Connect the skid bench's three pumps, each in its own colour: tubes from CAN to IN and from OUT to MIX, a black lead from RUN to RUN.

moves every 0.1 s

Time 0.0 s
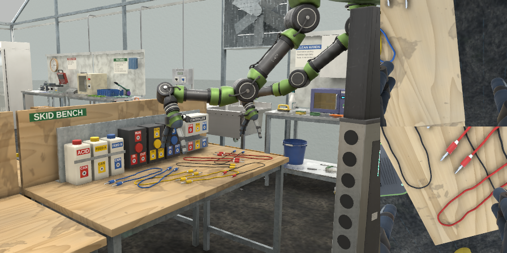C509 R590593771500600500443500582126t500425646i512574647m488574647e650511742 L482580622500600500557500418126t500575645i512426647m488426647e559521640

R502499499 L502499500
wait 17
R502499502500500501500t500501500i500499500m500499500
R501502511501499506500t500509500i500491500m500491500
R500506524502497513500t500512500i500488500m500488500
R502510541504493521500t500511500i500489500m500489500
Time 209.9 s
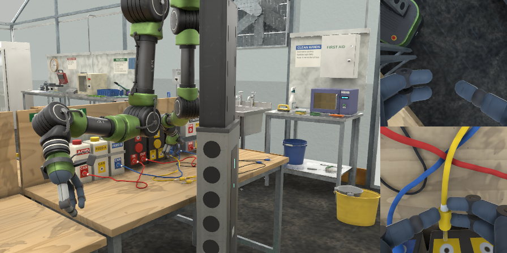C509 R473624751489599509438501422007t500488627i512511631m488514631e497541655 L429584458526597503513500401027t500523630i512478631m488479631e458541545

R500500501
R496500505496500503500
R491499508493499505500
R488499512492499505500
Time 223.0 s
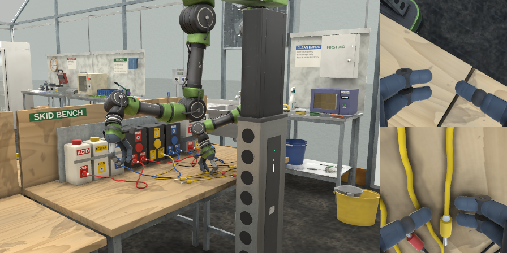C509 R525634708508599513445493583027t500477629i512521630m488522631e588541725 L438585569525597493471500404027t500523630i512478631m488479631e501541637

R514499512499509501500
R514500512500509501500
R510500508
R506500504500503500500
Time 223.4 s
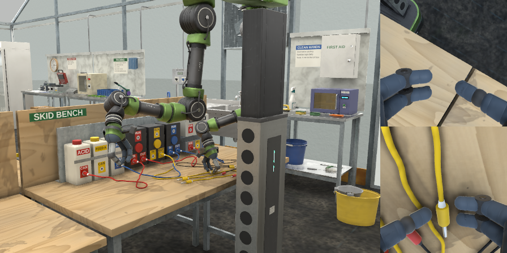C509 R529634711508599512453493588027t500477629i512521630m488522631e593541725 L438584569525597493471500404027t500523630i512478631m488479631e501541637

hold
hold
hold
R500501499t500505500i500495500m500495500
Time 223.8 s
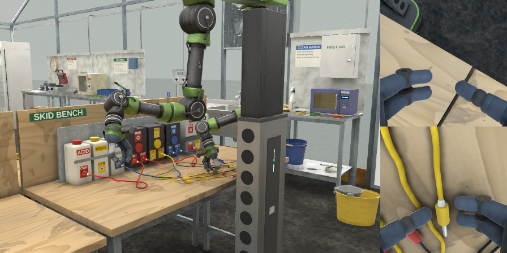C509 R529634712509599512454494588027t500477629i512521630m488522631e594541725 L438585569525597493471500404027t500523630i512478631m488479631e501541637

R499502498
R499505499499500501500i500495500m500495500
R499507500t500505500i500495500m500495500
R499507501t500499501i500495500m500495500
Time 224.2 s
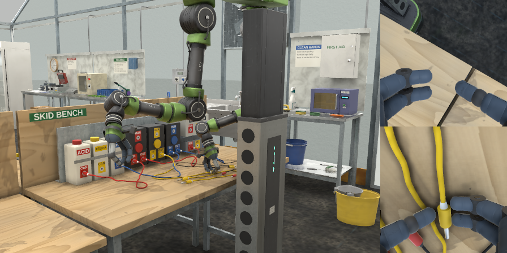C509 R529635711509599511453495588016t500482628i512515631m488516631e593541725 L438584569525597493471500404027t500523630i512478631m488479631e501541637

R499506501i500495500m500495500
Ri500495500m500495500
Ri500495500m500495500
Ri500495500m500499500
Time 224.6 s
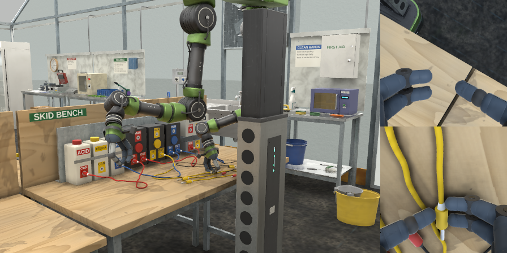C509 R529635711509599510453495588011t500482627i512510631m488511631e593541725 L438584569525597493471500404027t500523630i512478631m488479631e501541637

Rt500497502i500495500m500501500
Ri500500499m500499500
Rt500504499i500496497m500494497
Rt500510496i500492495m500489495
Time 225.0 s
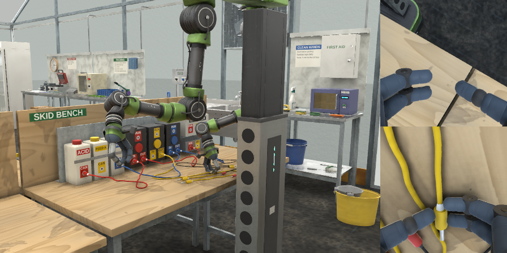C509 R529635711509599510453495588010t500482626i512508630m488509630e593541725 L438584569525597493471500404027t500523630i512478631m488479631e501541637

Rt500514493i500488493m500487493
hold
hold
hold
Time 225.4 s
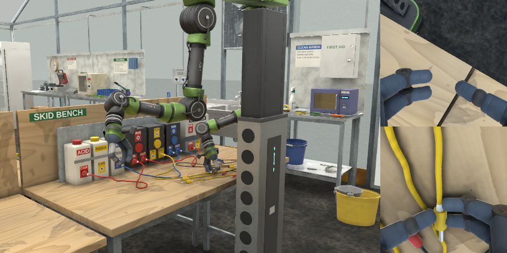C509 R529635711508599510453495588007t500484625i512506629m488508630e593541725 L438584569525597493471500404027t500523630i512478631m488479631e501541637

R500497501
R501491500499500500500
R502481500
R503473502
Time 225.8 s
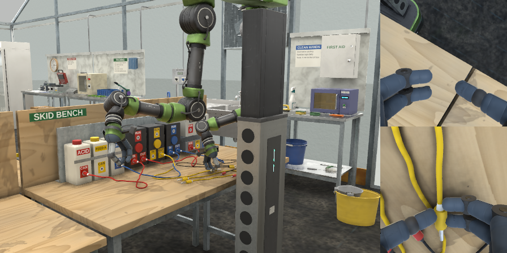C509 R529631711508599510453495588007t500484626i512507630m488508630e594541725 L437584569525597493471500404027t500523630i512478631m488479631e501541637

R507465508
R511462514
R510472512
R506486507
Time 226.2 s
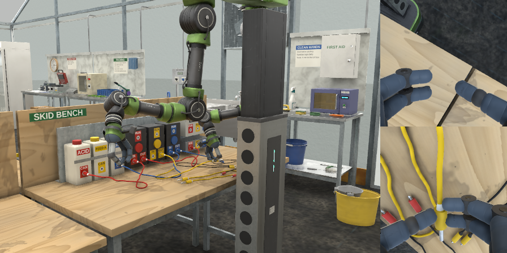C509 R532620714508599509453496588007t500484626i512507630m488508630e601539724 L438584569525597493471500404027t500523630i512478631m488479631e501541637

hold
hold
hold
hold
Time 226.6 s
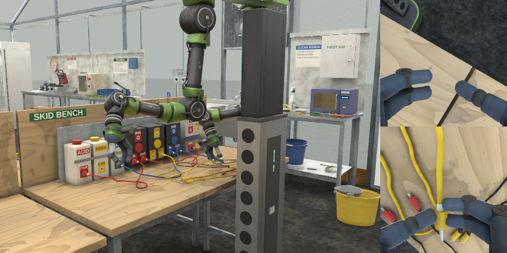C509 R532620715509599510453495588007t500484626i512507630m488508630e602539724 L438584569525597493471500404027t500523630i512478631m488479631e501541637

R509499501500500502500
R519498503500500503500
R536497506499500505500
R550497509499500506500
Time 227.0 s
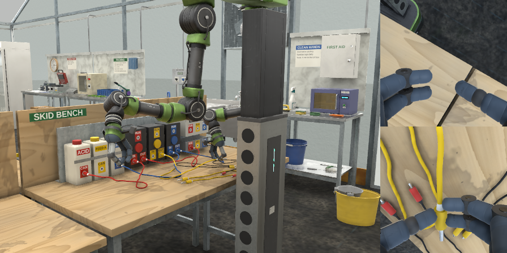C509 R539619716505599509454494588007t500484626i512507630m488508630e608537723 L437585569525597493471500404027t500523630i512478631m488479631e501541637

R560496511499500507500
R561496512499500507500
R554496513500500508500
R545496513501500508500
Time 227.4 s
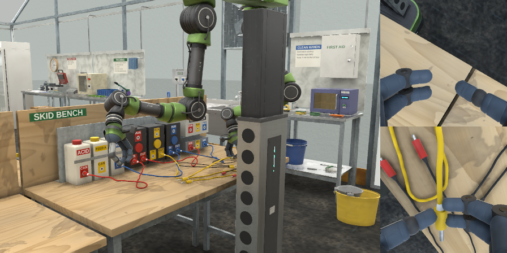C509 R559618721495600508454491588007t500484626i512507630m488508630e628528713 L438584569525597493471500404027t500523630i512478631m488479631e501541637

R539496515503500507500
R537496520510501506500
R536495524517501504500
R530495524520501498500
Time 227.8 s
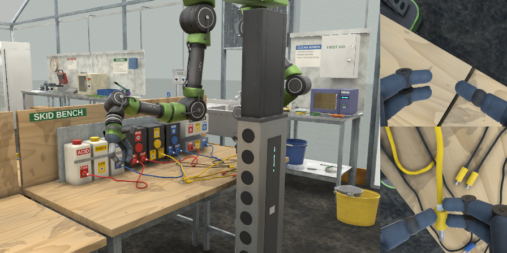C509 R572616727489597520456477587006t500484626i512507630m488508630e630518687 L438584569525597493471500404027t500523630i512478631m488479631e501541637

R523496523520502492500
R521495529518502486500
R522493538515503483500
R516489543512501485500
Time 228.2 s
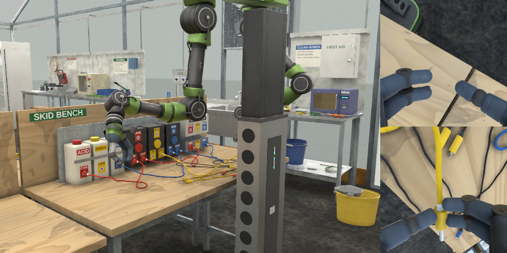C509 R580614739504592540454467582007t500484626i512507630m488508630e637516695 L438584570525597492471500404027t500523630i512478631m488479631e501541637

R509484542508497490500
R497478540504488494500
R486473541501478495500
R477474542499469495500
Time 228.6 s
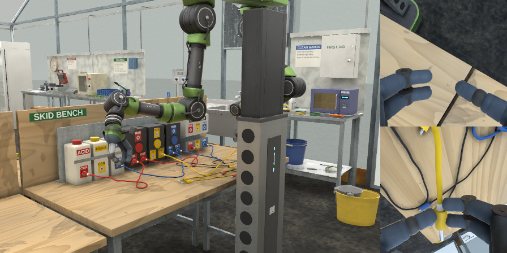C509 R578606753504589545437467571007t500484626i512507630m488508630e621520681 L437585569525597493471500404027t500523630i512478631m488479631e501541637

R472479542498464494500
R471486541497463492500
R471492539496463490500
R472495536495463489500
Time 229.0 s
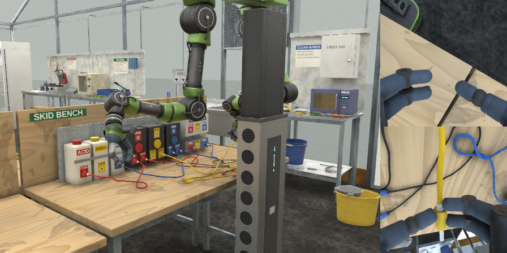C509 R567601767493591540410477536006t500484626i512507630m488508630e614528688 L438584570525597493471500404027t500523630i512478631m488479631e501541637

R472498534495463488500
R473499533494463488500
R473500533494464489500
R474501534494464490500
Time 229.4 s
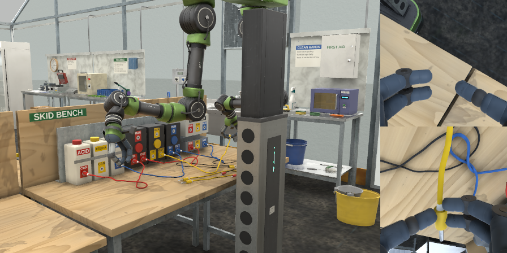C509 R557601779490595529401492494006t500484626i512507630m488508630e605534698 L438584569525597493471500404027t500523630i512478631m488479631e501541637

R473502534495463490500
R473506535495462491500
R472511535495462492500
R471519536496463493500
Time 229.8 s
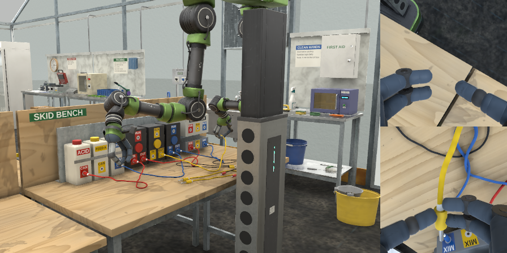C509 R547604791490598518413500450006t500484626i512507630m488508630e596539707 L438584569525597493471500404027t500523630i512478631m488479631e501541637

R470526536496463494500
R469532536497468495500
R469536536498476496500
R470535533498485498500
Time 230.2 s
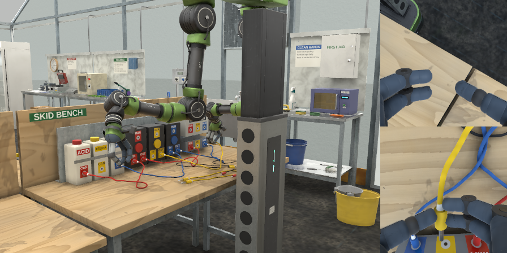C509 R536615804491599510437502422006t500484626i512507630m488508630e585541718 L438584569525597493471500404027t500523630i512478631m488479631e501541637

R472531529
R477523522499498500500
R483517516499500500500
R490510509
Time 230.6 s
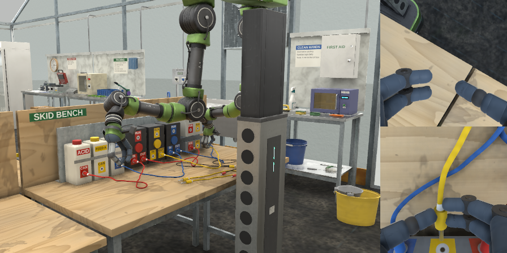C509 R528624812492599508440501420006t500484626i512507630m488508630e576541730 L437584570525597493471500404027t500523630i512478631m488479631e501541637

R496504504
R499500501500500500500
hold
hold
R500500500
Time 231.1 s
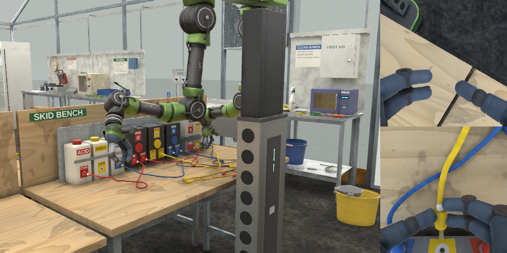C509 R527624812492599508440501420006t500484626i512507630m488508630e574541732 L438584569525597493471500404027t500523630i512478631m488479631e501541637

R496500504
R492501508501499501500
R488500511
R487500512
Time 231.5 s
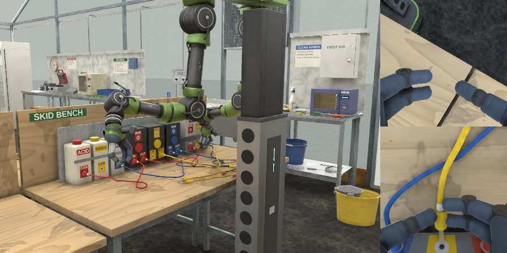C509 R524625815491599508440501420006t500484626i512507630m488508630e572541734 L438584569525597493471500404027t500523630i512478631m488479631e501541637

R489499511500500501500
R491499509
R495499505
hold
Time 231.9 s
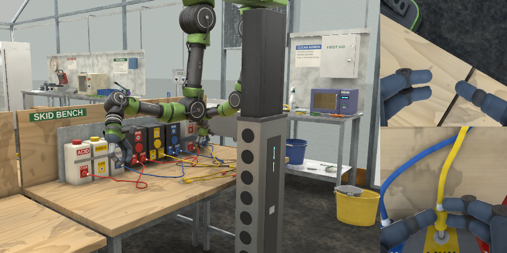C509 R520624818490599508440501420006t500484626i512507630m488508630e569540738 L438584569525597493471500404027t500523630i512478631m488479631e501541637

hold
R496499503
R492499507
R489498510
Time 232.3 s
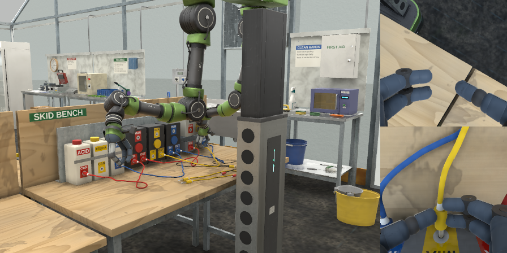C509 R520625818491599508440501420006t500484626i512507630m488508630e568539739 L438584569525597493471500404027t500523630i512478631m488479631e501541637

R486498512
R485498513
R486499513
R484498515
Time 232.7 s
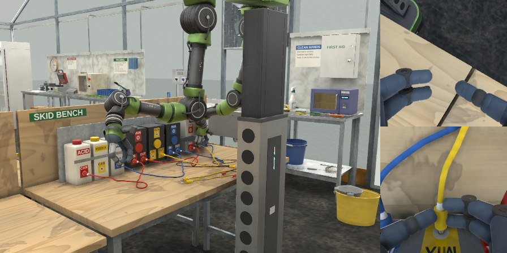C509 R518625820491599508440501420006t500484625i512507630m488508630e565539742 L438584569525597493471500404027t500523630i512478631m488479631e501541637

R482498517
R481497518
R480497518
hold
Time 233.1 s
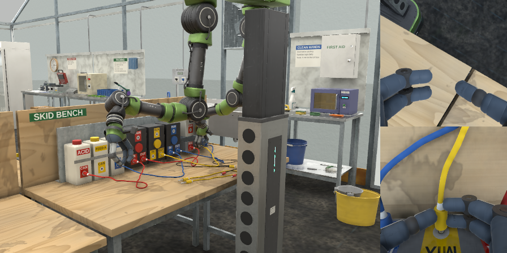C509 R518625820492599507440501420006t500484625i512507629m488509630e564538743 L439584568525597493471500404027t500523630i512478631m488479631e501541637

hold
hold
R493498508
R502500499
R504500498
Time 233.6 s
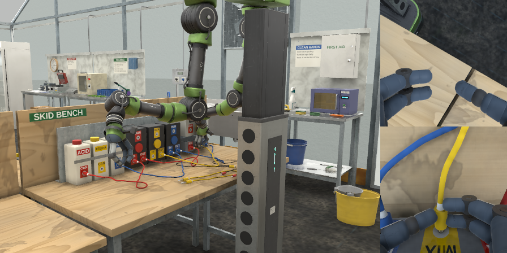C509 R518624820490599509440501420006t500484625i512507630m488508630e565539741 L438584569525597493471500404027t500523630i512478631m488479631e500541637

R503501498
R502501498
hold
hold
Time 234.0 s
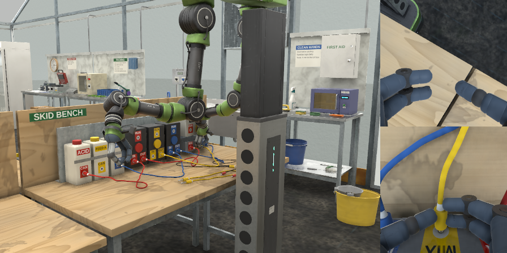C509 R518624820490599509440501420006t500484625i512507630m488508630e567539740 L437584569525597493471500404027t500523630i512478631m488479631e500541637

hold
hold
R501501499
hold
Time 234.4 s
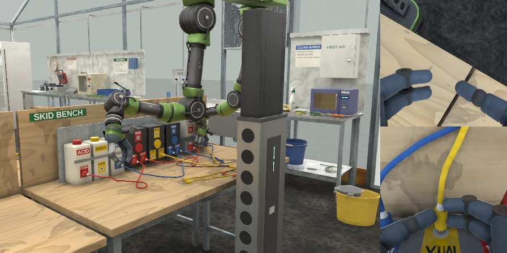C509 R518624820490599509440501420006t500484626i512507630m488508630e567539740 L438584569525597493471500404027t500523630i512478631m488479631e501541637

hold
R499500502
R495499504
R492499507
R490499509
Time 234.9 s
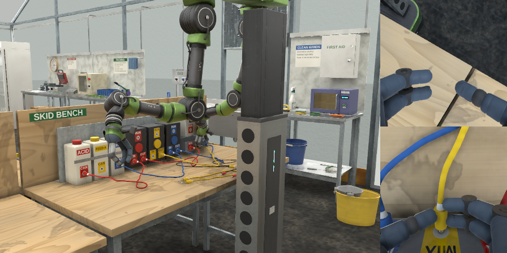C509 R518624820491599508440501420006t500484625i512507630m488509630e566539741 L438584569525597493471500404027t500523630i512478631m488479631e501541637

R488499512
R485499514
R484498515
R482498516501499502500
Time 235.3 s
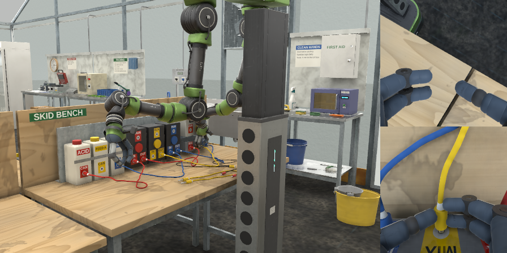C509 R518625820492599508440501420006t500484625i512507629m488509630e564538742 L438584569525597493471500404027t500523630i512478631m488479631e501541637

R482498517
R481497518
hold
hold
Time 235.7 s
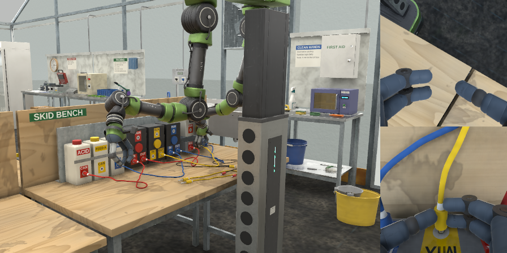C509 R518625820491599507440501420006t500485625i512507629m488509630e564538743 L439584568525597493471500404027t500523630i512478631m488479631e501541637

R492498508
R502500499
R504500498
R503501498
